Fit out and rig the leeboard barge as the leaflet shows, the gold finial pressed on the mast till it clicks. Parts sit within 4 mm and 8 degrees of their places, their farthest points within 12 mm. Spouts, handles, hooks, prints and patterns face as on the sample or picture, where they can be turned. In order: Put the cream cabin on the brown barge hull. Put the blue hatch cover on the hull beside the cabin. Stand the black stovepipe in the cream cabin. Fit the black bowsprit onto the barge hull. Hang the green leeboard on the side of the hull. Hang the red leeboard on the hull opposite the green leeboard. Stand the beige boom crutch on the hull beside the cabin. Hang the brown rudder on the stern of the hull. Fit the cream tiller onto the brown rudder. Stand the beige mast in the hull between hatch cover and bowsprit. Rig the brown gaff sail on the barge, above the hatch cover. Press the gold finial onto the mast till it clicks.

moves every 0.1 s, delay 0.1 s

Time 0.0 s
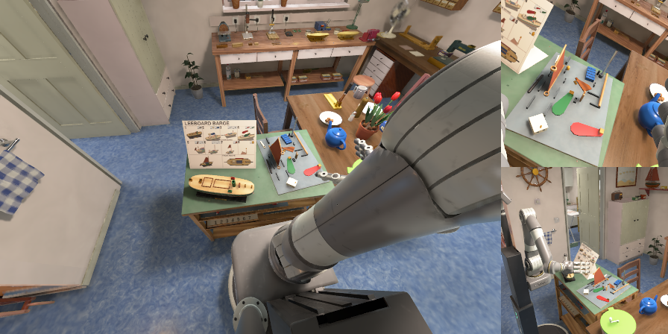C555 R590625346468542585583470547152t500408676i530590678m500590678r470590678e549521273

hold
B501500495
B503500481
B505500463
R501500500 B507500449
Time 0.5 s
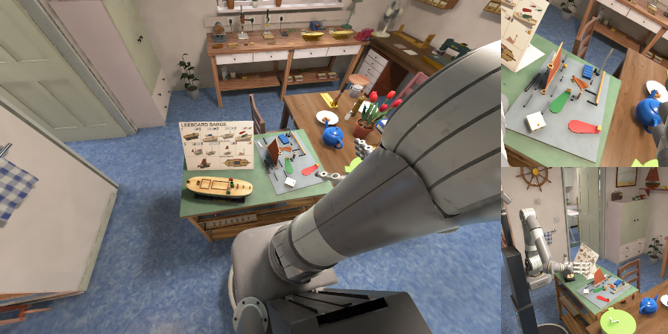C555 R590625346468542585583470546152t500408676i530590678m500590678r470590678e549521273

B509500440
B510499438
B509500442
B507500452
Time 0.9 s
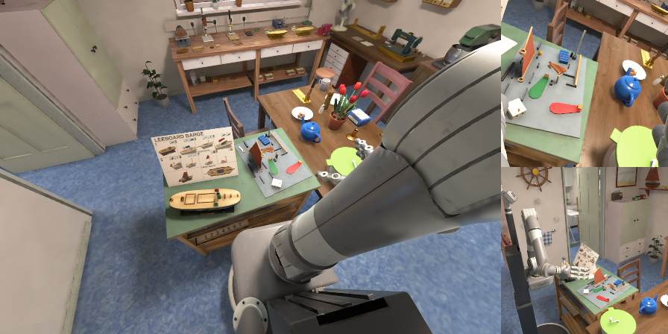C555 R590625345468542585583470547152t500408676i530590678m500590678r470590678e549521273

B505500466
B502500484
R499500501
R499500500
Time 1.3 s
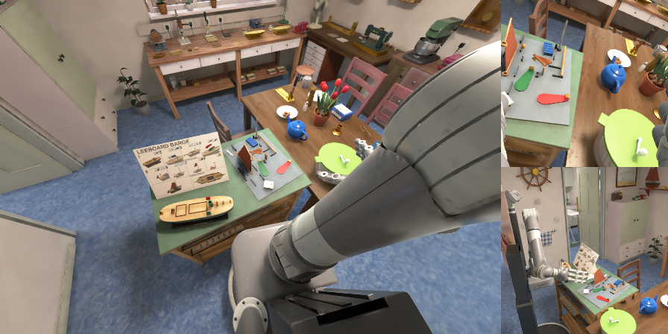C555 R590625345468542585583470547152t500408676i530590678m500590678r470590678e549521273

hold
hold
hold
hold
Ri500501499r500501499
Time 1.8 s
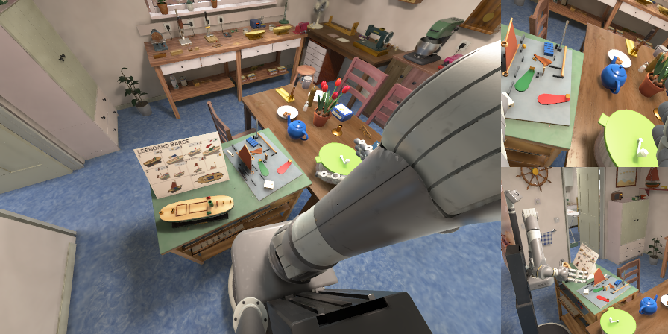C555 R590625346468542585583470547152t500408676i530590678m500590678r470590678e549521273

Ri500509496r500509496
Ri500517491r500517491
Ri500524487r500524487
Ri500519488r500519488
Ri500516489r500516489
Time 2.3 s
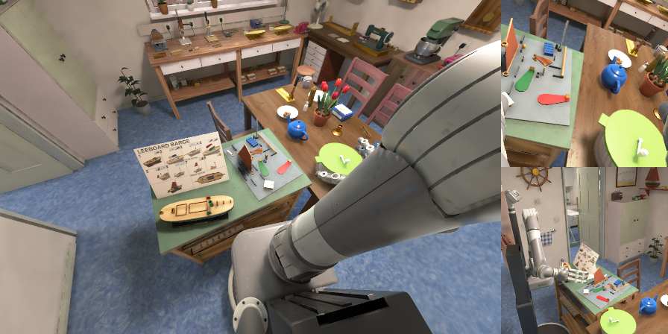C555 R590625346468542585583470547152t500408676i530605671m500590678r470605671e549521273

Ri500512490r500512490
Ri500508494r500508494
Ri500506496r500506496
hold
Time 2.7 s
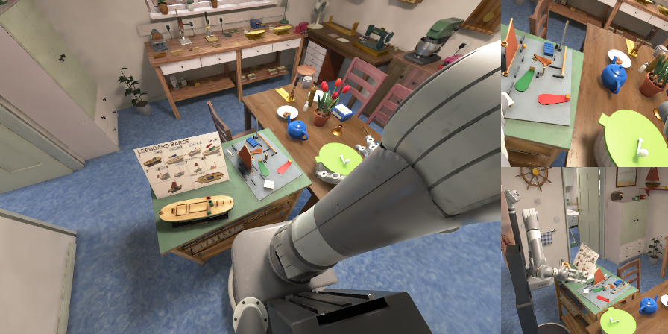C555 R590625346468542585583470547152t500407676i530622659m500590678r470622659e549521273

R499501501
R498502502499499501500
R496503503497499501500
R495504504496498501500
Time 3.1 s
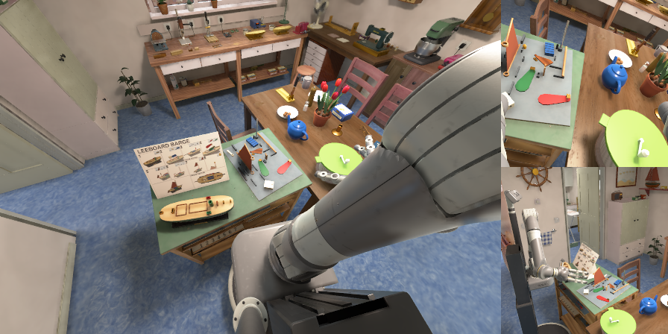C555 R590626346467543584583471547152t500407676i530624658m500590678r470624658e549521273

R493506504496498501500
R492508506495498502500
R491509507493497502500
R490510508492497502500
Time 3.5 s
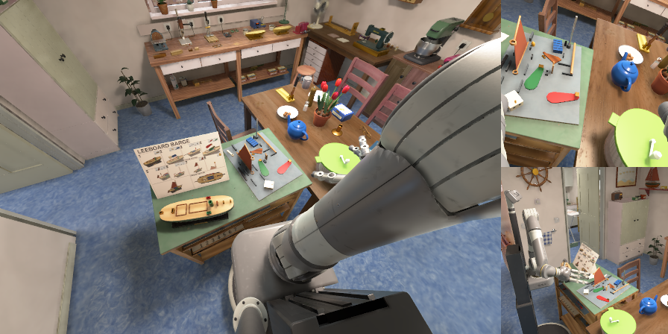C555 R587629348464547580582476551152t500407676i530623658m500590678r470623658e549521274

R488510509491497502500
R487511509491497501500
R487512510491497500500
R487512511490497500500
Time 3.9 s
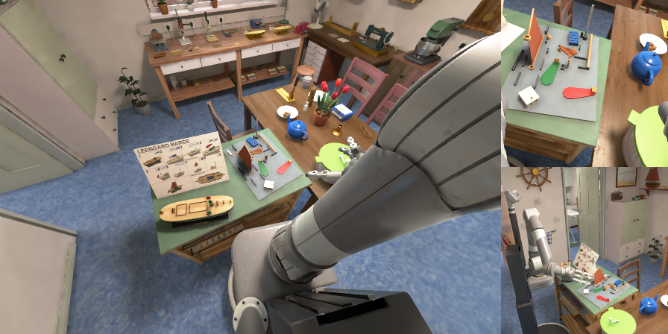C555 R581634352459556571580485558152t500407676i530623658m500590678r470623658e549521276

R486512512489497500500
R485513512489497499500
R485513513489498498500
R485512514490499497500
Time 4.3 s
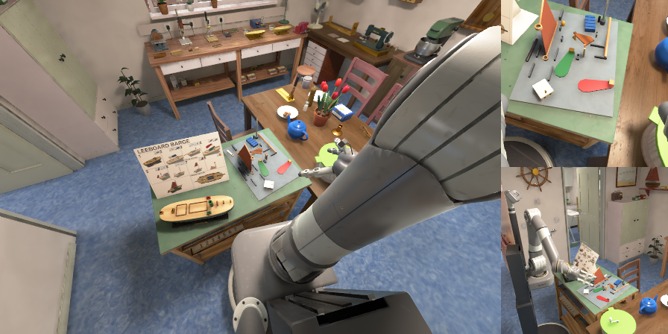C555 R575640357455567559577495563152t500407676i530623658m500590678r470623658e549522278

R485511515490499497500
R484510516491500496500
R484509518492500495500e493500508
R483507519493500495500
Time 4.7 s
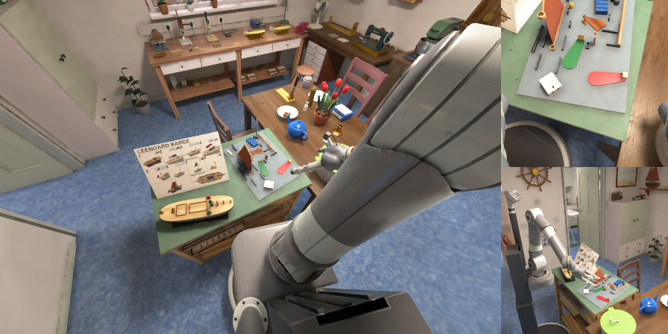C555 R568645363458577547576502565152t500407676i530623658m500590678r470623658e548522280

R479507523492501494500
R478507526493502493500
R479504524496502493500
R479501522498502494500
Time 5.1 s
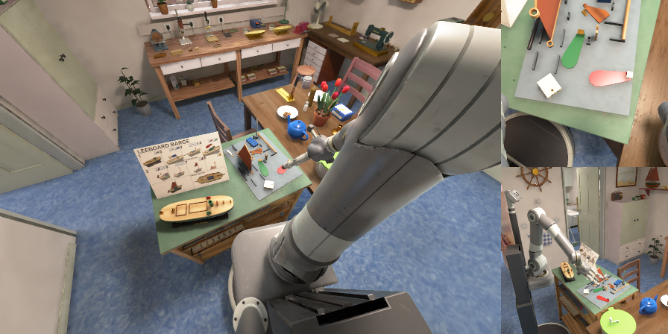C555 R561648372465585539577503563152t500407676i530623658m500590678r470623658e546522284

R477500523500502494500
R475499524501502495500
R474497523501502496500
R473496522502502496500e490500504
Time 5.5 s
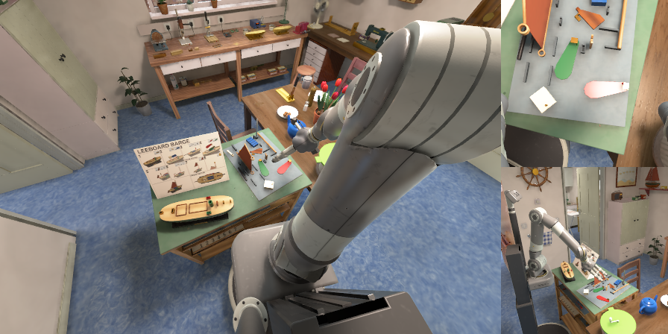C555 R551649383474588539579497561152t500407676i530623658m500590678r470623658e544522286

R471495521503502497500
R467494523504502497500
R469493521505502498500
R471492518505502499500
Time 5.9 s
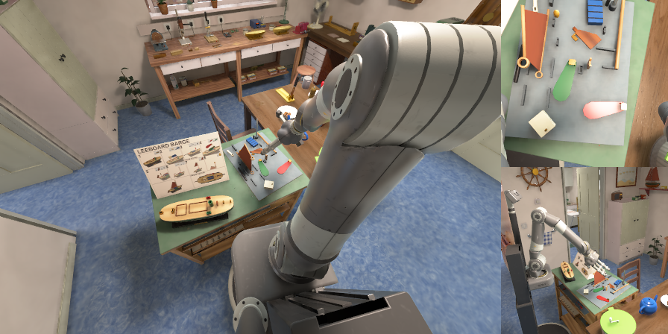C555 R538647393479588542581491558152t500407676i530623658m500590678r470623658e540522288

R471492515505502499500
R471492513505501500500
R473492512504500501500
R476492511504501501500
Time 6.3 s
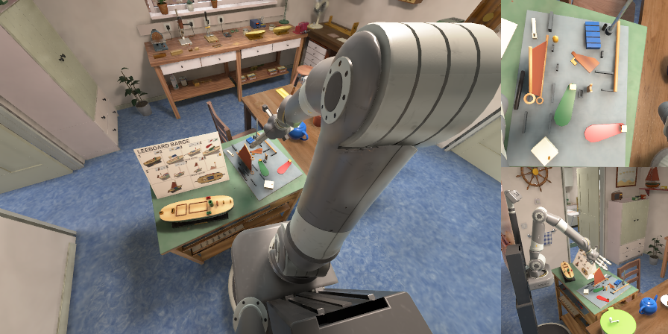C555 R525643400482585549582486555152t500407676i530623658m500590678r470623658e538522289

R478493509504501501500
R480494506503500501500
R483495505503500501500
R487496504
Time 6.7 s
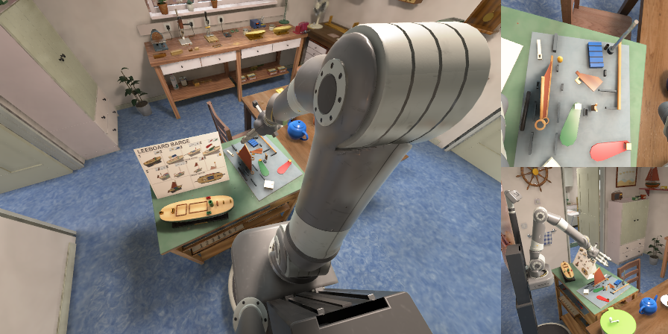C555 R515640404481582553583484554152t500407676i530623658m500590678r470623658e536523289

R491497503501500501500
R495498502501500501500
hold
hold
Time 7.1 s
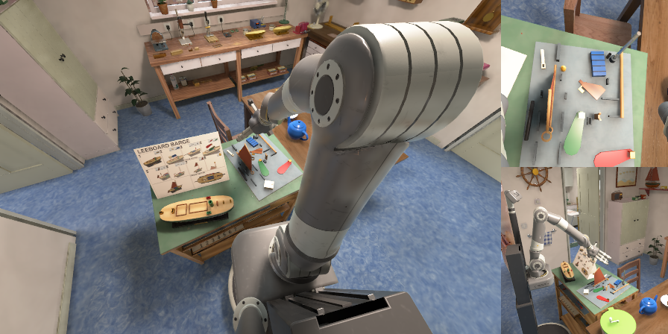C555 R511639406480581555583484553152t500407676i530623658m500590678r470623658e535523290

R502500494499495499500t500502500m500498500
R505500488498489498500t500511500m500489500
R508499481498482497500t500512500m500488500
R510499476497476495500t500511499m500489499
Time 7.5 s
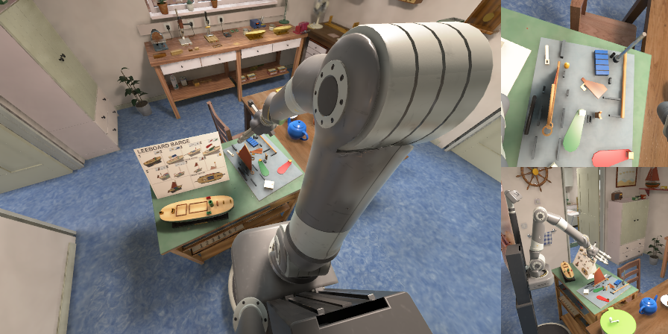C555 R512639403477582553578483560152t500410676i530623658m500587679r470623658e536522288

R511499472496473494500t500509499m500490499
R512499470495470494500t500507500m500489500
R513500469494468494500t500507500m500488500
R513500471495467493500t500507500m500488500
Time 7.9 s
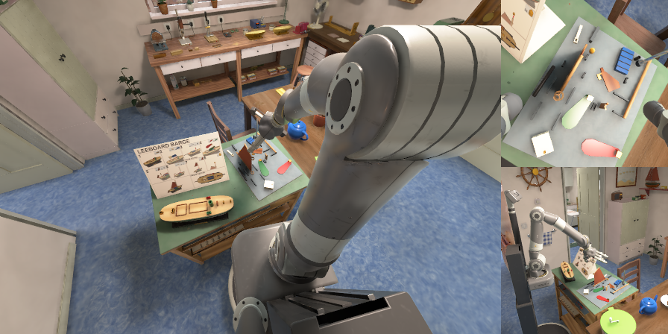C555 R516639391466587537546481587125t500423676i530623658m500572678r470623658e538522284

R512501473496467493500t500507500m500488500
R511500476496468493500t500507500m500488500
R511500479497467492500t500508499m500488500
R510500483498467492500t500509499m500488500
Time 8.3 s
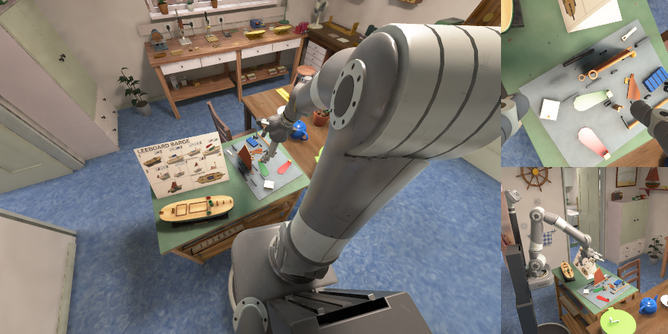C555 R521639378463592514497484599104t500430676i530623658m500558678r470623658e539522285

R509501486499468492500t500509500m500490500
R509500489500467492500t500509500m500495500
R508501492501467492500t500510500m500496500
R507501496502468492500t500510500m500498500
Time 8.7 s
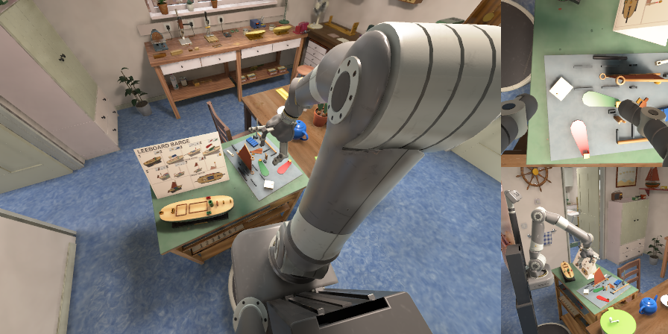C555 R526639371471596497448487584083t500440676i530623658m500546678r470623658e539522288

R506506498503468492500t500510500
R506514499504468492500t500501500m500497500
R505529499504471493500t500507499i500499501m500487498r500499501
R505544499503475494500t500504500i500501499m500499500r500501499
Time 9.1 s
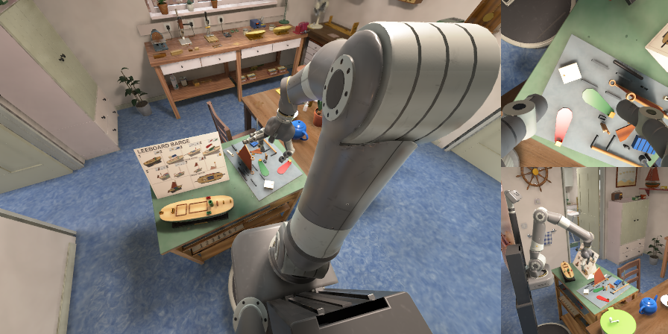C555 R529642370486599491413492548072t500449676i530623658m500544678r470623658e539523291

R504554499502482496500t500509499i500500499m500491498r500499500e497509530
R502558500502489498500t500502500i500502498m500507501r500502498
R501558500502495499500t500501500i500503497r500503497
R501557499501499499500
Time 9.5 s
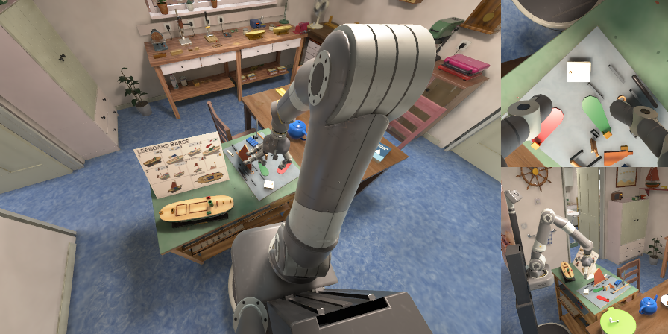C555 R531664369495599491402497520059t500455675i530621661m500537677r470620661e538527304

R500547500
R500534500r500505496
R500518499i500504496
R500506499r500503497
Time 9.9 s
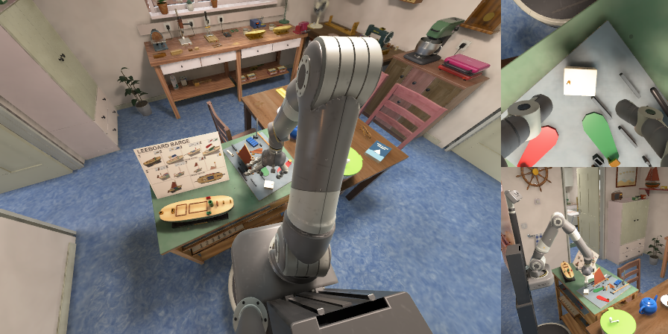C555 R531685369496600491402498518066t500454676i530622660m500544678r470622659e538534320

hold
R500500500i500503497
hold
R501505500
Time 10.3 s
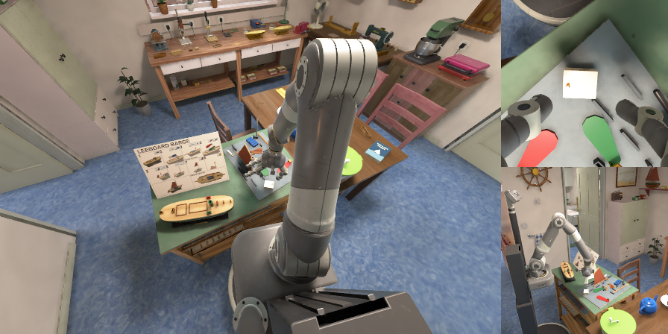C555 R531687369496600492402497519066t500454676i530621660m500544678r470625657e538535321

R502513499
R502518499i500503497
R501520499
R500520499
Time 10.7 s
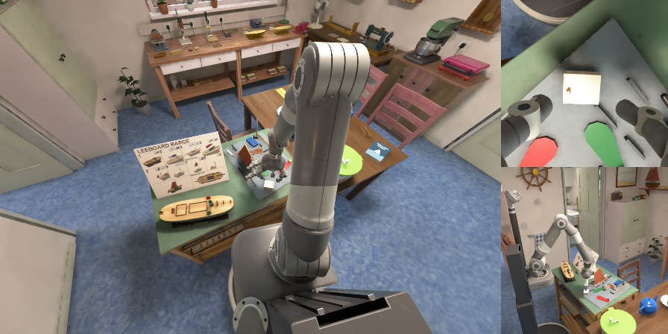C555 R531693369496600492402497519066t500454676i530620661m500544678r470625656e539537325

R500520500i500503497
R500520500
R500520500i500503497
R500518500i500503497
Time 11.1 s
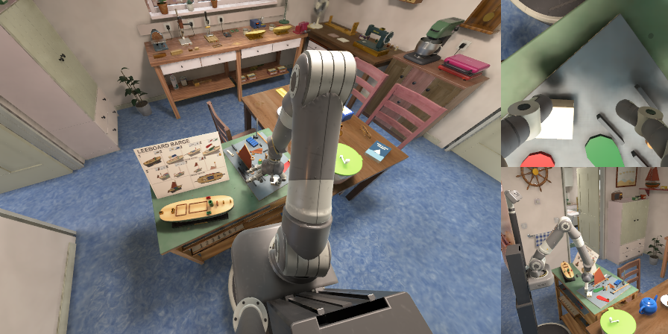C555 R531702369496600492402497519066t500454676i530619662m500544678r470625656e539543332

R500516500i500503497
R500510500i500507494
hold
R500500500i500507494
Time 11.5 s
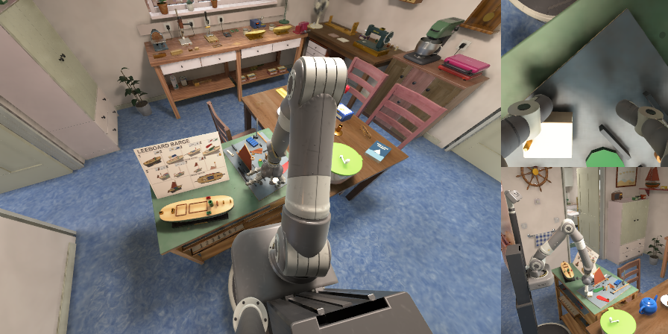C555 R531708369496600492402497519066t500454676i530619662m500544678r470625656e539547337

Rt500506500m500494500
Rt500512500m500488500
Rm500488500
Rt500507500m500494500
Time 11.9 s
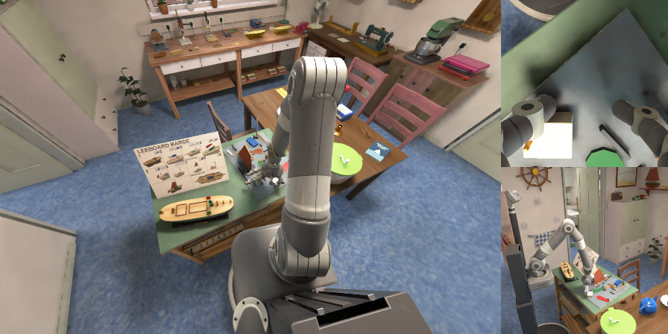C555 R531708369496600492402497519054t500460676i530625657m500537678r470625656e539547337

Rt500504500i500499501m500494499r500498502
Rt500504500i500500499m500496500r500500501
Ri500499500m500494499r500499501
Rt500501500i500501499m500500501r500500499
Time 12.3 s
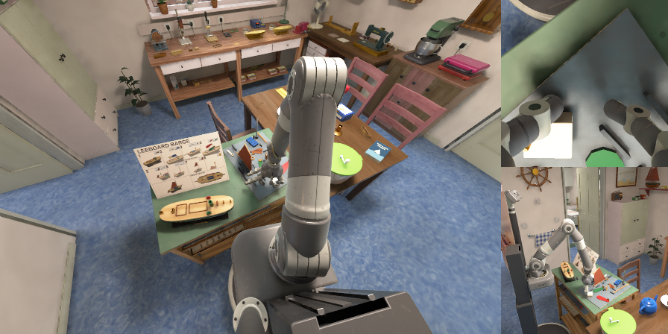C555 R531708369496600492402497519040t500466676i530623659m500530678r470625657e539547337

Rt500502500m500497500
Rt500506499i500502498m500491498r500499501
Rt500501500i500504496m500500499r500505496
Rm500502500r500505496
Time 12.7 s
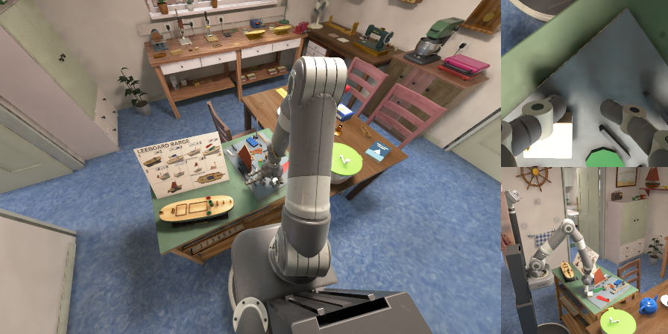C555 R531708369496600492402497519032t500470675i530621660m500524677r470620661e539547337

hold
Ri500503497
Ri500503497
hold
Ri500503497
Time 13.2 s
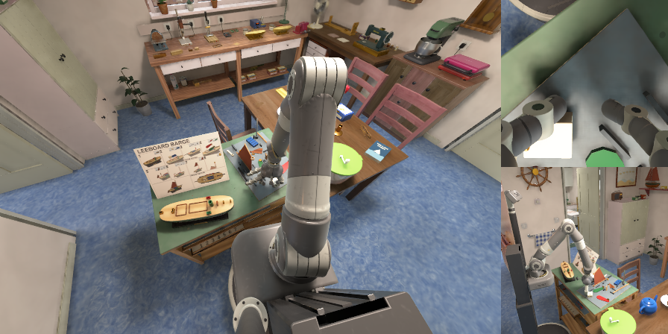C555 R531708369496600492402497519036t500469675i530619662m500528678r470625657e539547337

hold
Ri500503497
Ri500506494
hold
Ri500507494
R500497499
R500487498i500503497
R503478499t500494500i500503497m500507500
